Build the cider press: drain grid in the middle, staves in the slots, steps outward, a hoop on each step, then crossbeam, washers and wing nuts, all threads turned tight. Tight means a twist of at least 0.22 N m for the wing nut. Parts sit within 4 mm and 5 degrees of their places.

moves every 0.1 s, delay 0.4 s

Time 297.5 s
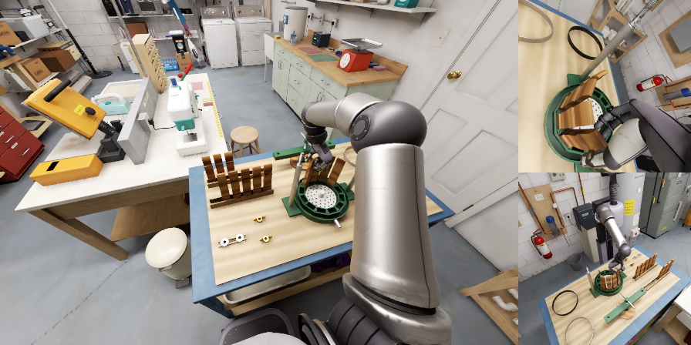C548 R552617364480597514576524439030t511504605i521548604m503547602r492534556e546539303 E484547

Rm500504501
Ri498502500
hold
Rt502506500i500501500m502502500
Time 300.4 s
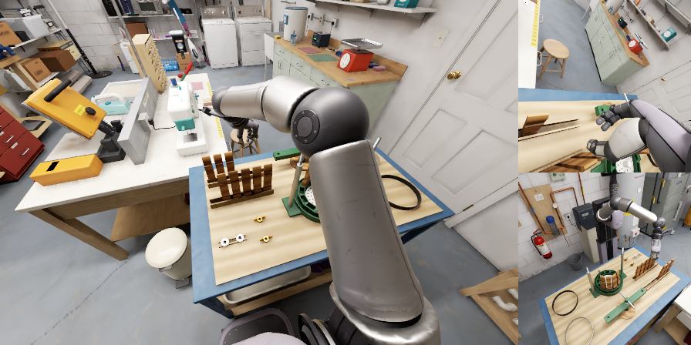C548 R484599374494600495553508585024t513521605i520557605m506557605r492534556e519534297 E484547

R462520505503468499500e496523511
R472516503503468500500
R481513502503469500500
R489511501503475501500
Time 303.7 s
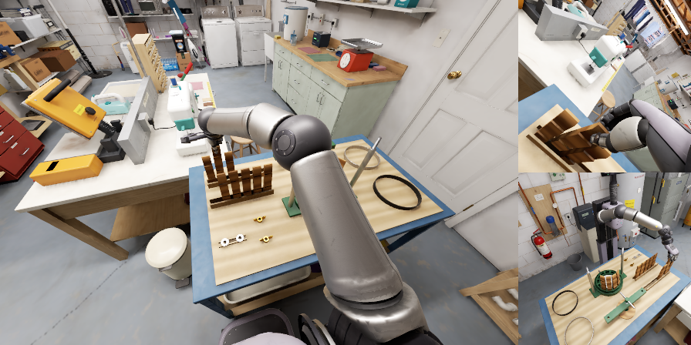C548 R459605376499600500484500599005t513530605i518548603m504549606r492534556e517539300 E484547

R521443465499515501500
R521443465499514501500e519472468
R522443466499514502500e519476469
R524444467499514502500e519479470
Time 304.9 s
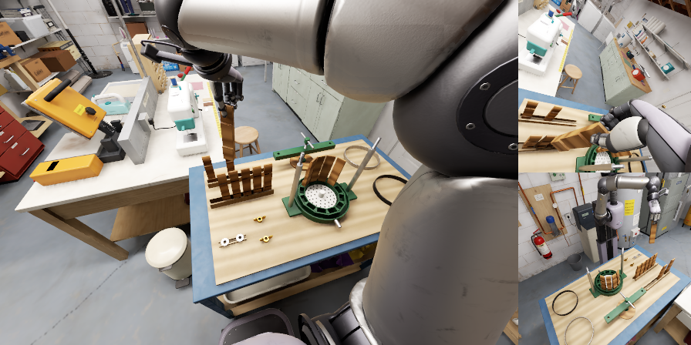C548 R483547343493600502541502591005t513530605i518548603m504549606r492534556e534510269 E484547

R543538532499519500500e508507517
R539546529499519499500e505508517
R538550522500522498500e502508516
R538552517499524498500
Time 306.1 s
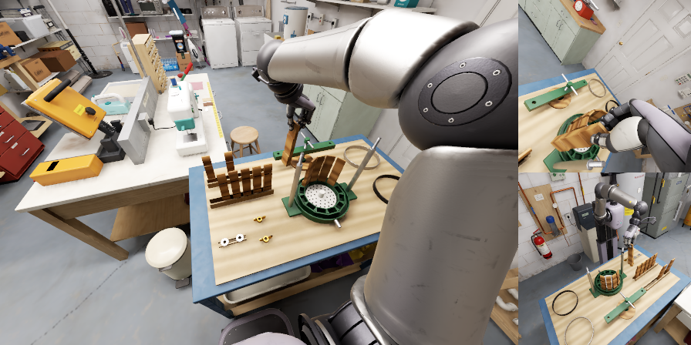C548 R529577359495600504594503533005t513531605i518548603m504549606r492534556e538517282 E484547

R517541496499523499500
R509531497499515499500
R502518498500507500500
R500508498500503500500
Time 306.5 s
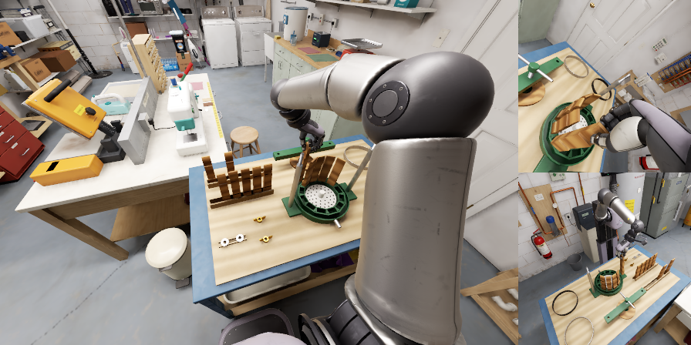C548 R541596358499600501600501494005t513531605i518548603m504549606r492534556e537525292 E484547

R499501498
hold
hold
R500499501499502503500
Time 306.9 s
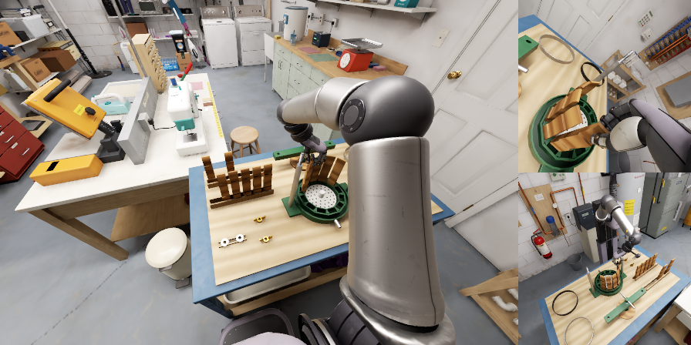C548 R544607358500600500597500476005t513530605i518548603m504549606r492534556e536529296 E484547

R502500503498505505500
R502501503498505505500
R501502501
R499504499
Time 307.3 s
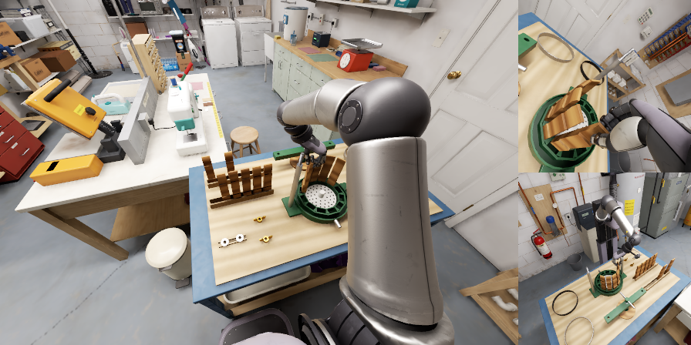C548 R544607358499600500597501476005t513530605i518548603m504549606r492534556e536529297 E484547

R499506498
R499509498
R500512499e503505504
R500514499
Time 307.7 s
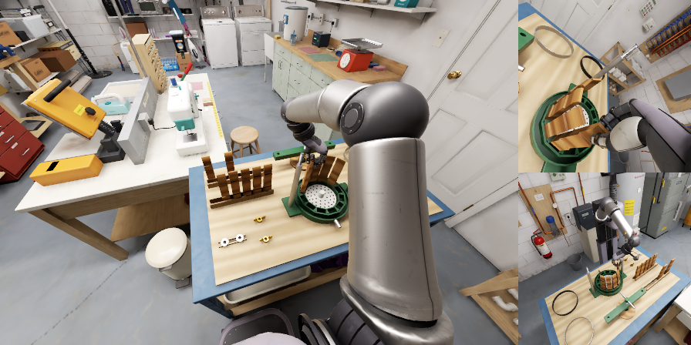C548 R545607359495600498596505471005t513530605i518548603m504549606r492534556e537531298 E484547

R500514499
R499510499
R499504498
hold
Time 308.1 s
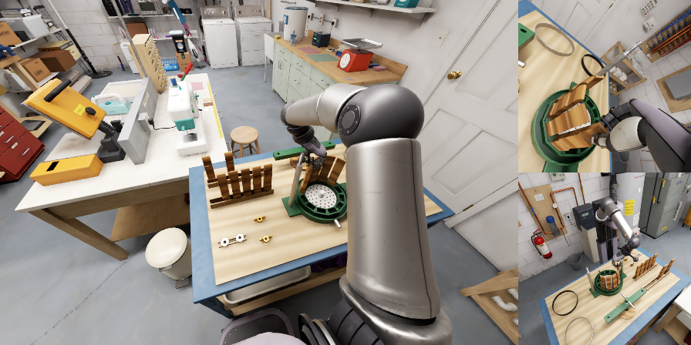C548 R545611359495600498596505472005t513530605i518548603m504549606r492534556e538533299 E484547

hold
hold
Rt498494500i500503500m500504500
Rt498492500i499503500
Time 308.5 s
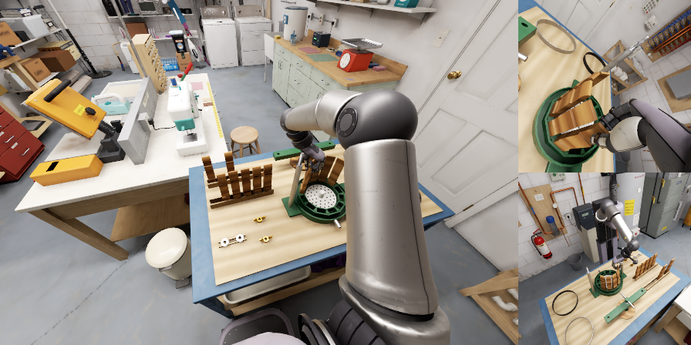C548 R545615359495600498596505471005t513530605i518548603m504549606r492534556e538534300 E484547

Rt498489501i499503500
R499499499t499487501i499503500m500504500
Rt498489500i500505501m500504500
Rt498492499i501506501m500503499
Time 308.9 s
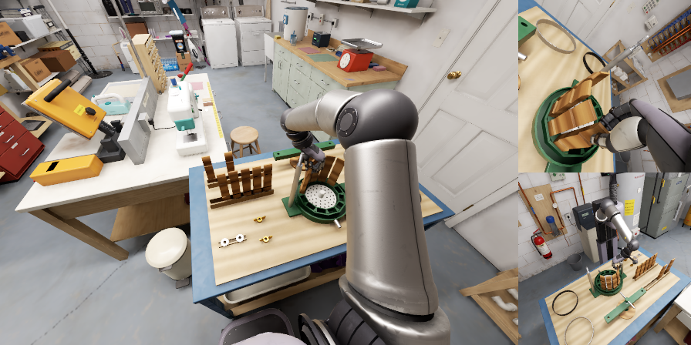C548 R545615358495600498596505472008t512529606i518549603m504551606r492534556e538534300 E484547

Rt498493499i501504501
Rt498492498
Ri500500501
Rt499496499
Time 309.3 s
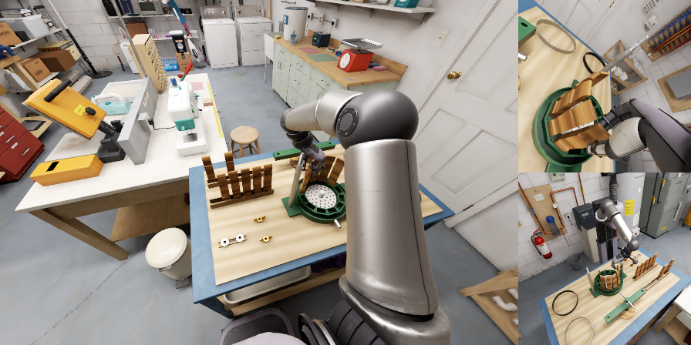C548 R545615359495600498596505471026t510515606i517554604m504555606r492534556e538534300 E484547

Rt500499500m499500500
hold
hold
R499487499
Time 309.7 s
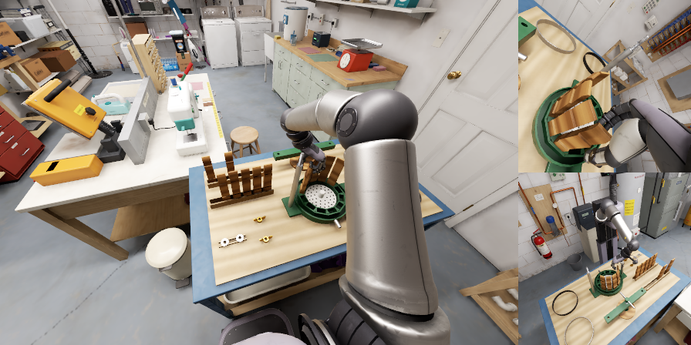C548 R545615359495600498596505472036t508508604i518557605m504556605r492534556e538534300 E484547

R498476499500499500500
R496471499499492501500
R491474498498483502500
R482477497497474502500e504484485
R473477496497469502500e501483484
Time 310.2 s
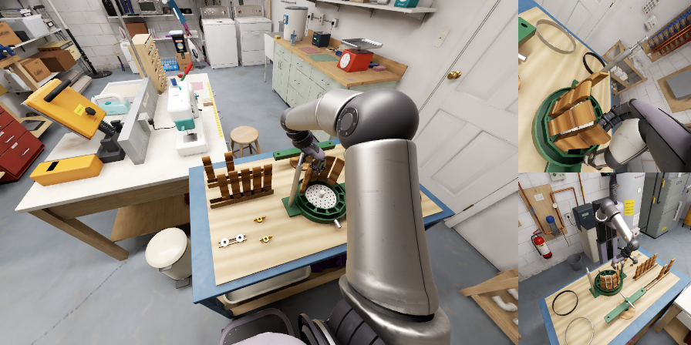C548 R545612359495600498596505472036t508507605i518556605m503556605r492534556e538533299 E484547

R463477496497467501500e498484484
R457476495497466501500
R452478496497466501500
R449480496496466502500
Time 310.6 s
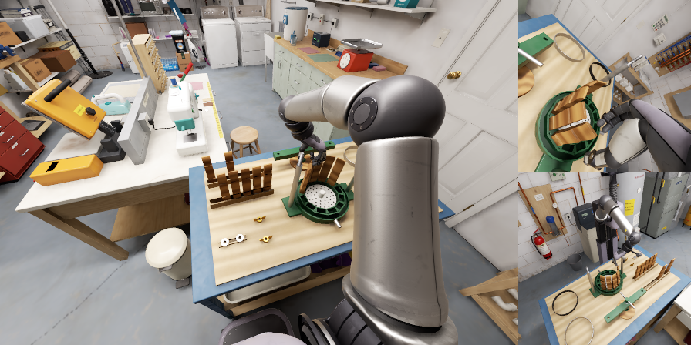C548 R540603358493600494600507497036t508507605i518556605m503556605r492534556e539527294 E484547

R446484497495467502500
R445488498494467502500e490500499
R444494499494467501500e488504504
R444499500493466500500e486508508
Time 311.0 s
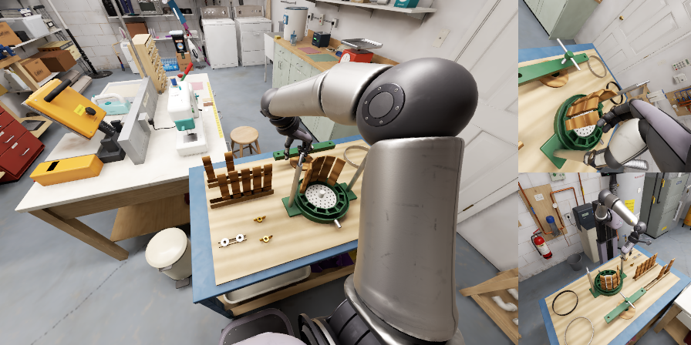C548 R523595357496599486591509541036t508507605i518556605m503556605r492534556e536522290 E484547

R445506500493467499500e482511510
R446511500492467497500e478514512
R447516499493467496500e475517513
R449520498493467494500e473519512
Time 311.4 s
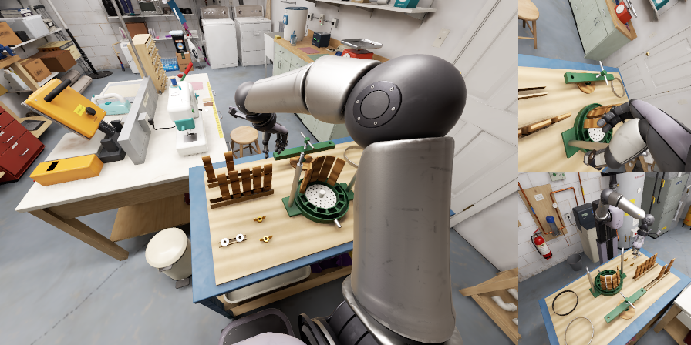C548 R506593356501598479571514569036t508507605i518556605m503556605r492534556e532523290 E484547

R451523497494467493500e472521511
R453525497495468492500
R455526497496468491500
R458527496497468491500
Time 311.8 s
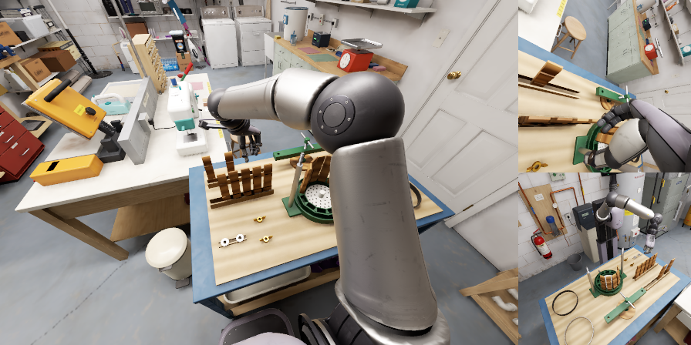C548 R488598356516595474539518590036t508507605i518556605m503556605r492534556e523529294 E484547

R462527496498467491500
R468526496499469491500
R478522497499475493500
R488520497500483496500
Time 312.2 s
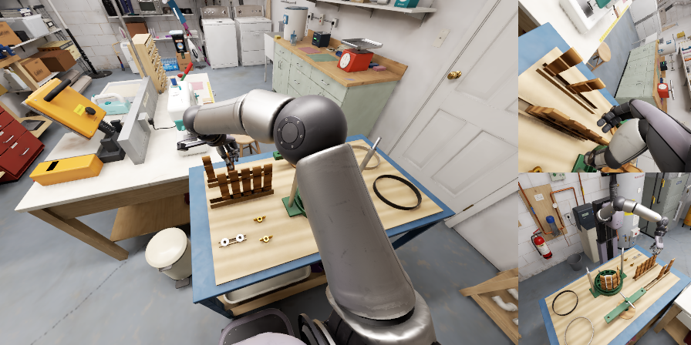C548 R473606356536591478504522598036t508507605i518556605m503556605r492534556e513536297 E484547

R495521498500491498500
R499521499e498509505
R500515499e499508505
hold
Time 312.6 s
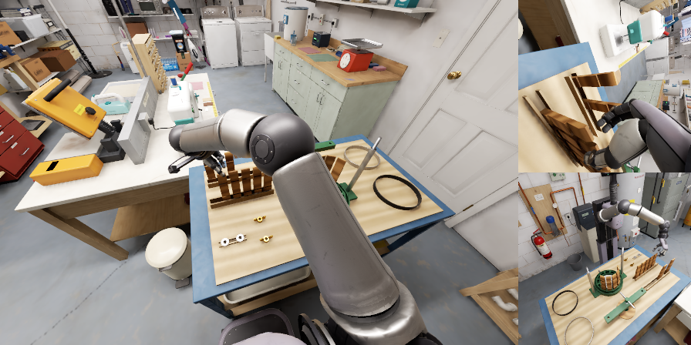C548 R465615355549587490475524594036t508507605i518556605m503556605r492534556e507541298 E484547

hold
hold
hold
hold
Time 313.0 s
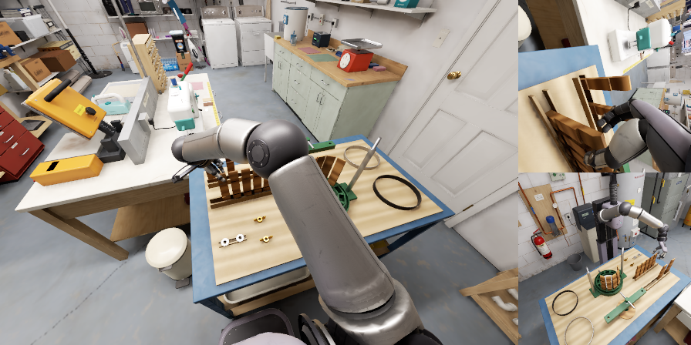C548 R465621355550586492473524593036t508507605i518556605m503556605r492534556e506544299 E484547

hold
R501500499
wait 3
Rt501508499i500497500m500496500
Rt502514500i501493498m500493497
Ri501493498
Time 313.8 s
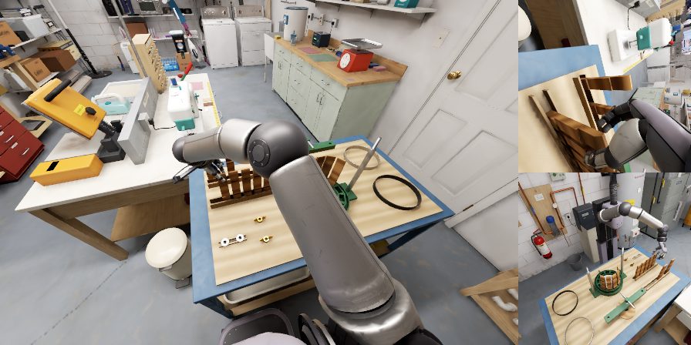C548 R465621355550587492473524593036t508507605i518556605m503556605r492534556e506544299 E484547

Rt501510500i500493498m501493497
Ri499493498m501493497
Ri499493498m501494497
Ri499493497m500494496
Ri500493497m500494496
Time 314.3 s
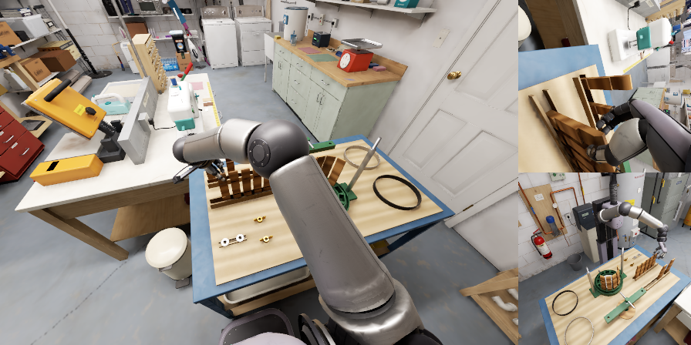C548 R465621355550586492473524593018t510519605i519550603m503550603r492534556e506544299 E484547

Rt501502500i500493497m500495497
Rt502504500i500494497m500495498
Rt503506499i499494496m500495497
Rt503508499m500495497
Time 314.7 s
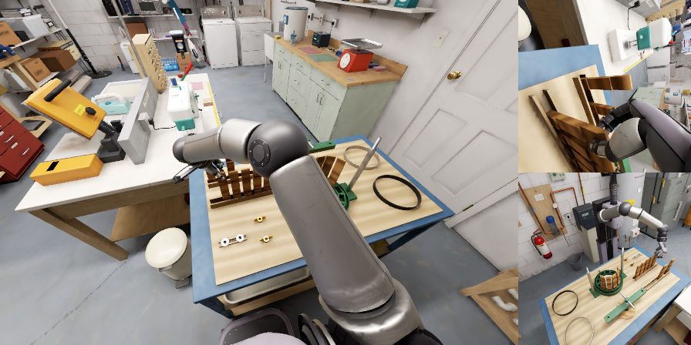C548 R465621355550586492473524593008t510522604i517543601m504543599r492534556e506544299 E484547

Rt504509499i499495497m501495496
R499497500t504510499m500495496
R499487499
R500476499500501500500
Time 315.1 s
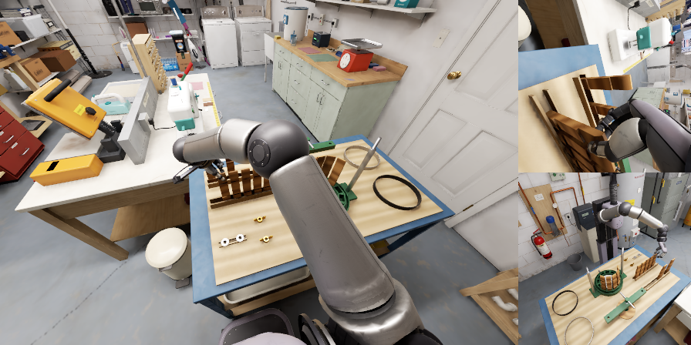C548 R465621355550586492473524593006t511520605i517538599m504538597r492534556e506544299 E484547

R500469497500505501500
R502467492500510502500
R506464480500518506500
R513460467500525509500e520466484
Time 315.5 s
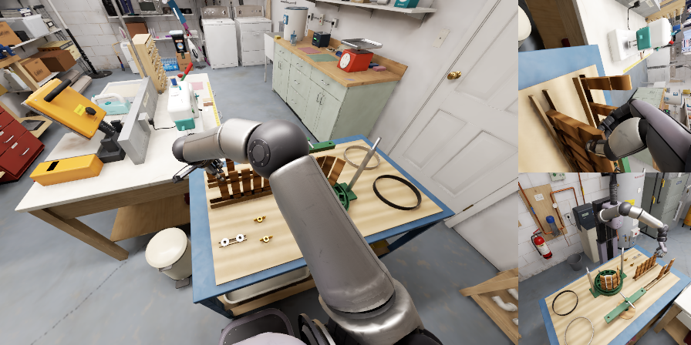C548 R465618355550586492473524593005t514520606i517537598m504537596r492534556e507542298 E484547

R525459459500530510500t499504499m500499500
R537461458499531509500t499505498m500498500
R548465463499531507500m500497500
R555470469498532505500t499508497m499496499
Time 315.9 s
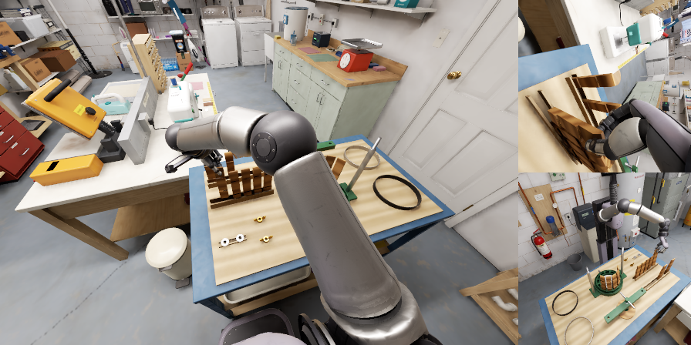C548 R466608351544588485485524596005t515520606i517537598m504537596r492534556e510535294 E484547

R560475475498532503500t500511497e545476479
R564478479497532502500t500514497m500497497
R567482483496531501500
R568484486495530500500
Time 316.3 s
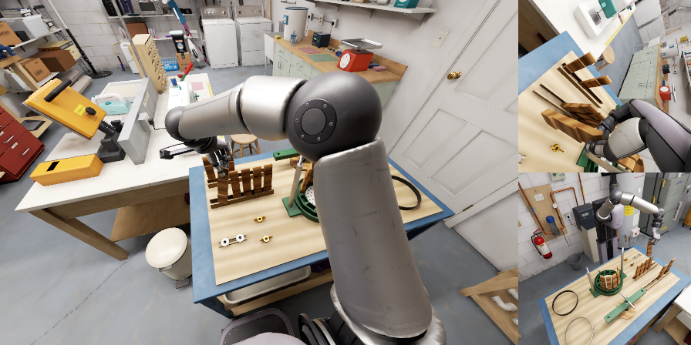C548 R478595338527592472518524596005t514518605i517536598m504536596r492534556e523521286 E484547

R569488489495529500500e542494485
R570491492495528499500e541498487
R571495495495527499500m500500499e539501489
R570499499495525498500e534504492
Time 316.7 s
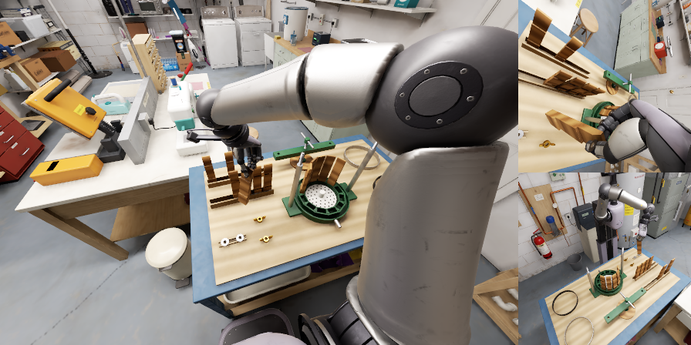C548 R499587331511592462551528582005t514519605i517537598m504536596r492534556e538515279 E484547

R568506505495522496500m500499498e527507500
R562516512495518494500m500497498e518511510
R549529523496513492500m500495497e505516525
R535540533496509491500
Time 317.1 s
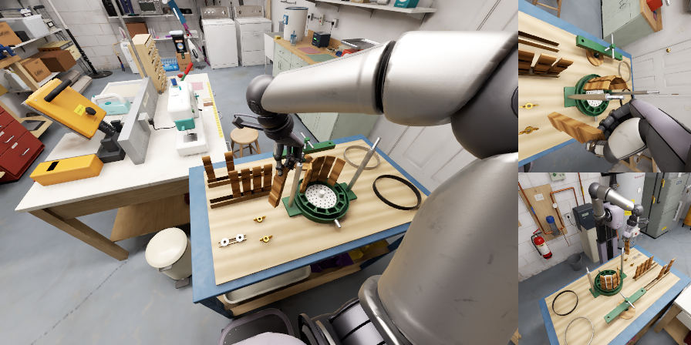C548 R523585328497589455575532559005t514520605i517537598m504537596r492534556e552515275 E484547

R521545540497509492500
R511544541498510494500
R505536535500510497500
R502527526501507499500
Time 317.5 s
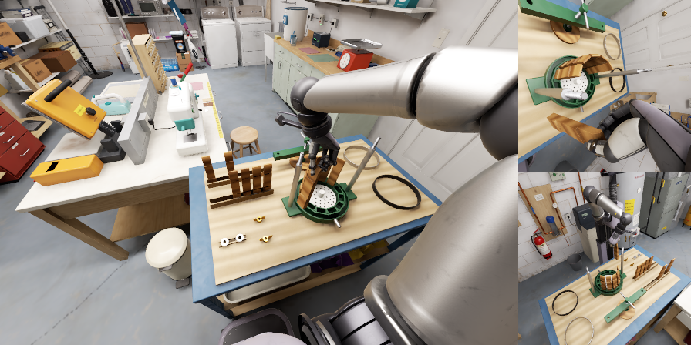C548 R543591333493587451587529540005t513520605i517537598m504537596r492534556e555520282 E484547

R501514514
R500505505
R499500500
hold
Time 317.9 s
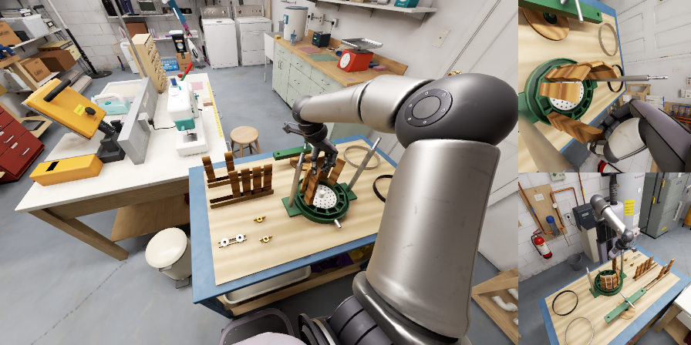C548 R548605346493586450593525529004t514520605i517537598m504537596r492534556e550530295 E484547

hold
hold
R498499500504501501500
R498500501506501503500
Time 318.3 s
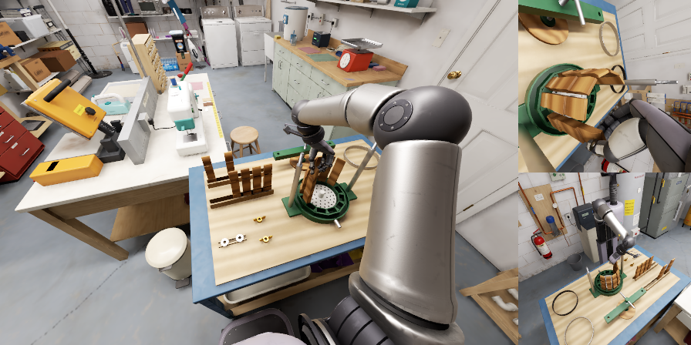C548 R548608349492586450593525527005t514520605i517537598m504537596r492534556e549532297 E484547

R498500500506501503500
R499501500
R499504499
R499506500e504504502
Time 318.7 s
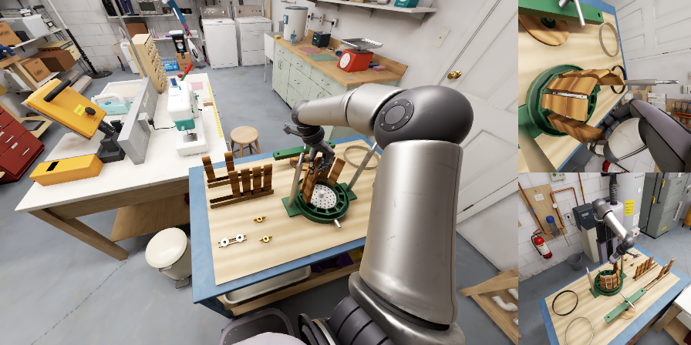C548 R548609349490588454593525528004t514520605i517537598m504537596r492534556e549531296 E484547

R500510499
R500512499
R500514499
R500514499
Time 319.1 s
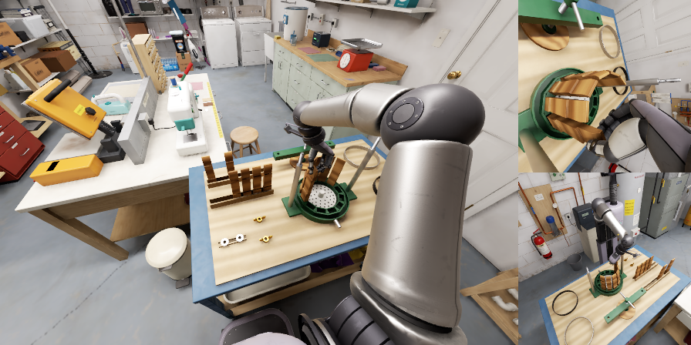C548 R548610350489589456593526528005t514520605i517537598m504537596r492534556e550531296 E484547

R499510499
hold
hold
hold
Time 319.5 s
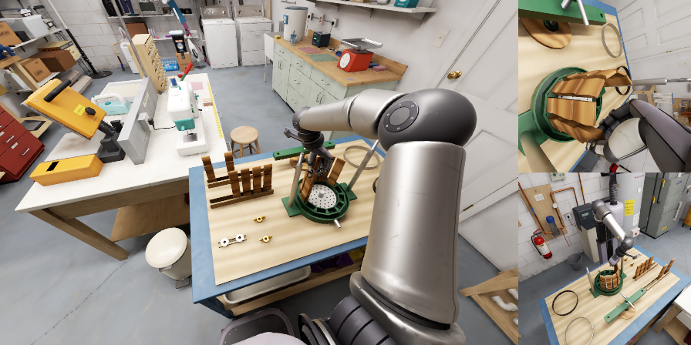C548 R548615350489589456593526528005t514520605i517537598m504537596r492534556e551533298 E484547

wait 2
Rt497487500i499506503m500506504
Rt497486500
Rt497486500i499506503
Rt498488499i500506503m500506504
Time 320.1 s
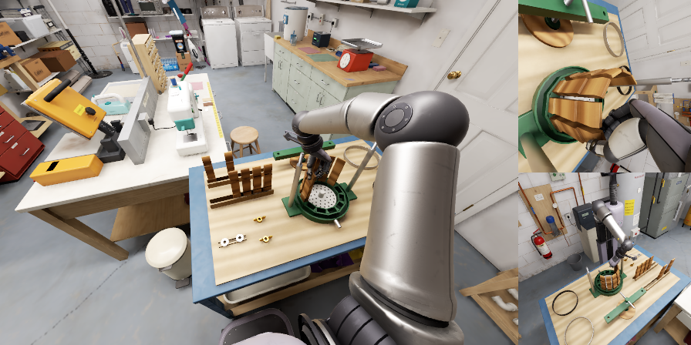C548 R548616350489589456593526528005t514520605i517537598m504537596r492534556e551534298 E484547

Rt499495499i501507502m500507503
Rt499499499i501507502m500507503
Rt500503500i501506502m499506502
Ri501507502m499506502
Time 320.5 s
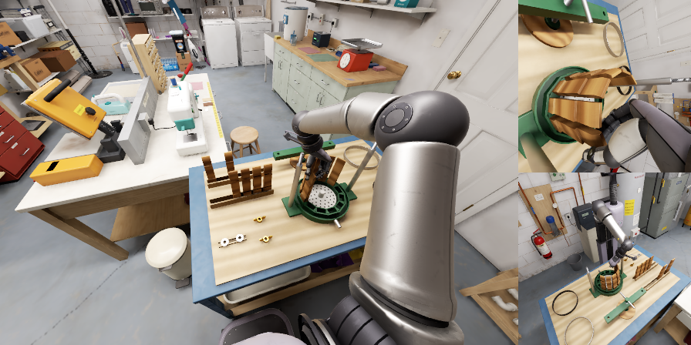C548 R548616350489589456593526528025t511506605i516544602m504543601r492534556e551534298 E484547

Ri501506502m499506502
Rm500505501
hold
Ri500501500
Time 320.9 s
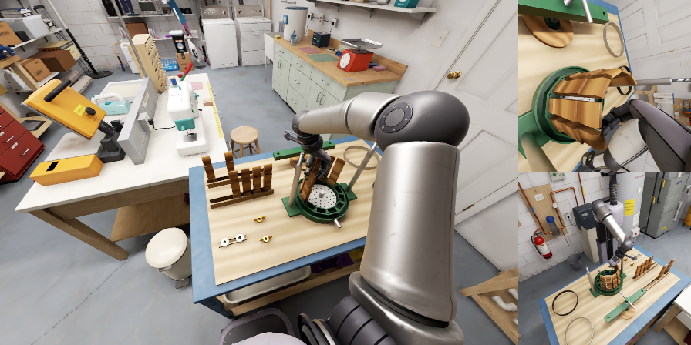C548 R548616350489589456593526528033t510506604i517552605m503551604r492534556e551534298 E484547

hold
R500497499t502508500i502501499m502501500
R500488499t502512500
R498476500501499500500t502508500i502498500m501499500r500500499
R491464503503495500500i501501500m501501500r500500499
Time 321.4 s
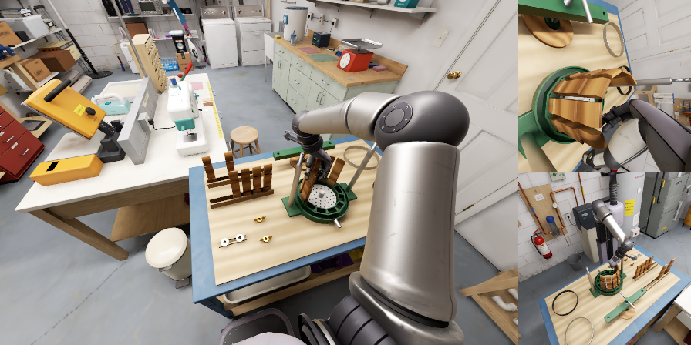C548 R548616350489589456593526528037t510506604i518556606m503556605r492534556e551534298 E484547

R481458507507491500500t501506500m500501500r500499500e495483486
R467460515510487500500t501507499i500499499m500499499r500500499e489486490
R455466522512486501500t500503500i500501500m500501500r500500501
R446473528512484501500t500504499i500499500m500498500
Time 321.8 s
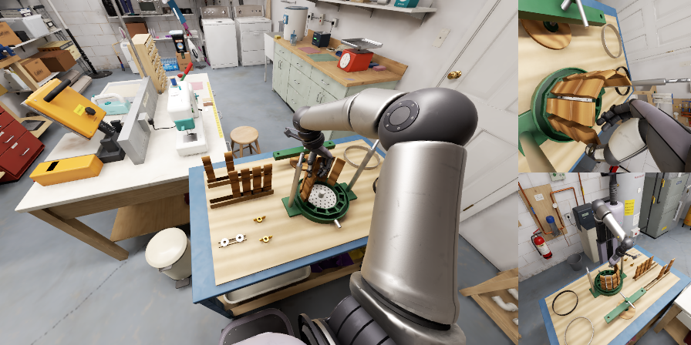C548 R547610350489590457592525530028t512516604i520556605m505556605r492534555e550531296 E484547

R441480530512482502500t500508498i499496499m500496499r500500499
R438486530511479502500t500502500i500500501m500499500r500501500
R438491528510476501500t500498501i500502501m500502501r500501500
R437496526509472501500r500500501
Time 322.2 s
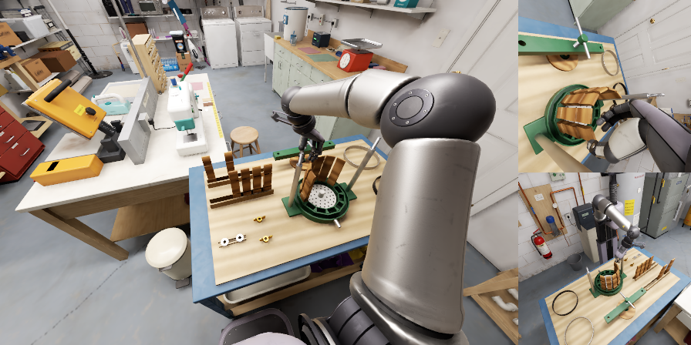C548 R532597359496595469584520550023t513521604i520557605m505557605r492534556e545527294 E484547

R436500524509469500500e474512509
R434504522508468500500t500499500
R434508518507468500500
R434512514506469501500
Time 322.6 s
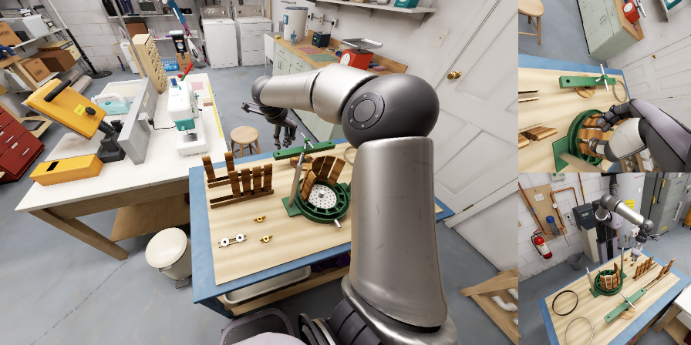C548 R514594368501598478569515571022t513522604i520557606m505557605r492534555e533529296 E484547

R434515509506471502500
R434517505505474502500
R434519502504476503500
R435522499503477503500e475527508
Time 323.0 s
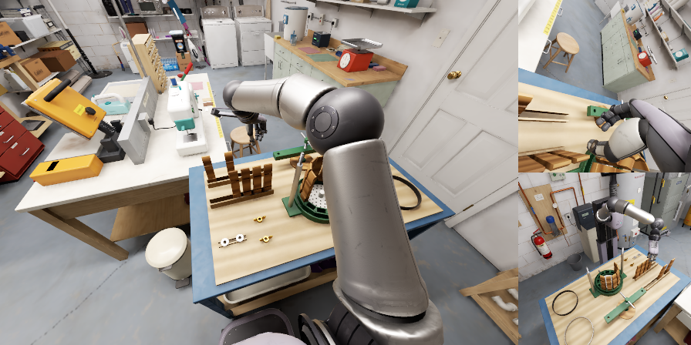C548 R488597376508599489533508594024t513521604i520558606m505557606r492534556e524534299 E484547

R436524497503477504500
R440525495503476505500
R447525494503476506500
R463522494502479506500
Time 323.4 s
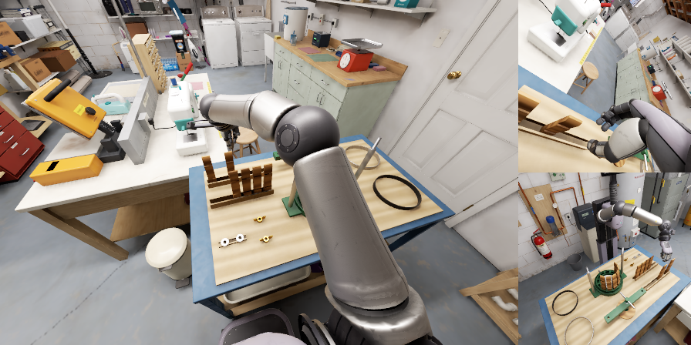C548 R468603377507600495507505600024t513521604i520558606m505557606r492534556e514542301 E484547

R480519496502485504500
R493519498501492503500
R499520499
R500515499
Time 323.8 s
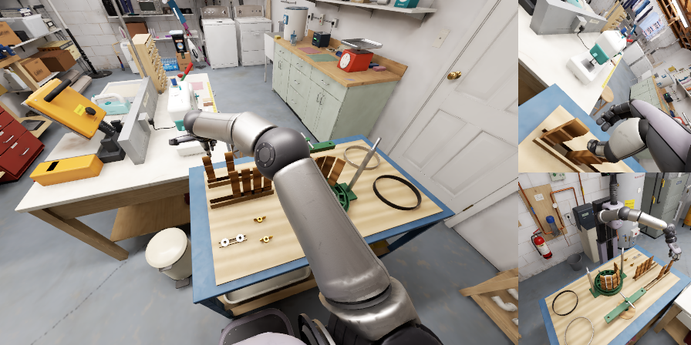C548 R450612376502600499479501598024t513521604i520558606m505557606r492534556e508551303 E484547

hold
hold
hold
Rt501506500i498496500m498496500
